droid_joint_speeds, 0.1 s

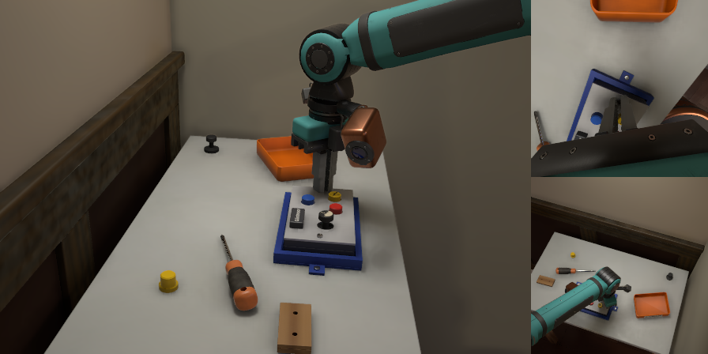R joints 10 11 100 0 69 -154, 740 -115 52, 0 0 -100, -59 -81 0, 7. Camera 498 747 470, 34 -84 -42, -92 -39 3

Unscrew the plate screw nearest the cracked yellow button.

[0.00, 0.00, 0.00, 0.00, 0.00, 0.00, 0.85]
